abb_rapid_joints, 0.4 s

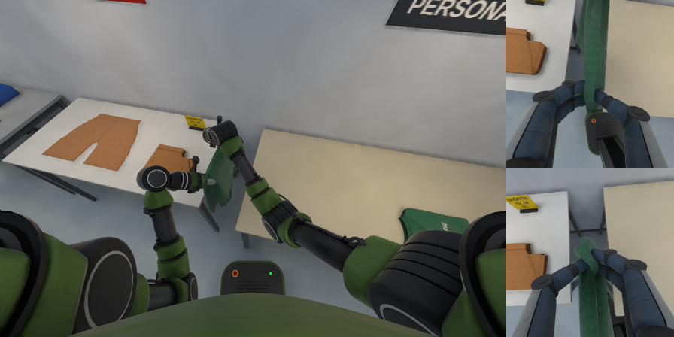R joints -36 30 86 7 -66 126, 657 142 1201, 53 -12 -84, -21 -98 0, 1, tips 0 -9 142, 12 9 145, -12 10 145. L joints 14 -8 137 54 -109 79, 454 190 1200, 53 -12 -84, -22 -98 0, 2, tips 0 10 142, 12 -10 145, -12 -9 145. Torso joints 839. Base. Head 0 57. Camera 104 2 1831, 54 0 -84, 0 -100 0
T_ROB_R: MoveAbsJ [-35.9,29.9,85.9,7.3,-66.5,126.1], vmax, fine, tool0;
T_ROB_R: g_MoveTo 1.1;
T_ROB_R: Set_thumb [0.0,-8.6,142.3];
T_ROB_R: Set_index [11.5,9.1,144.7];
T_ROB_R: Set_middle [-11.5,10.0,144.9];
T_ROB_L: MoveAbsJ [13.5,-8.1,136.7,53.8,-109.0,79.4], vmax, fine, tool0;
T_ROB_L: g_MoveTo 2.3;
T_ROB_L: Set_thumb [0.0,9.8,142.1];
T_ROB_L: Set_index [11.5,-9.8,145.1];
T_ROB_L: Set_middle [-11.5,-9.5,144.7];
Set_torso [838.9];
Set_base [0.0,0.0,0.0];
Set_head [0.1,57.4];

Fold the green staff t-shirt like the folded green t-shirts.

T_ROB_R: MoveAbsJ [-35.9,29.9,85.7,7.2,-66.1,126.0], vmax, fine, tool0;
T_ROB_R: g_MoveTo 0.0;
T_ROB_R: Set_thumb [0.0,14.3,129.4];
T_ROB_R: Set_index [11.5,-9.1,135.6];
T_ROB_R: Set_middle [-11.5,-8.7,135.8];
T_ROB_L: MoveAbsJ [13.6,-8.2,136.4,53.8,-108.8,79.0], vmax, fine, tool0;
T_ROB_L: g_MoveTo 0.0;
T_ROB_L: Set_thumb [0.0,-12.9,129.0];
T_ROB_L: Set_index [11.5,9.3,135.6];
T_ROB_L: Set_middle [-11.5,9.3,136.1];
Set_torso [830.5];
Set_base [0.1,0.0,0.0];
Set_head [-0.1,57.5];
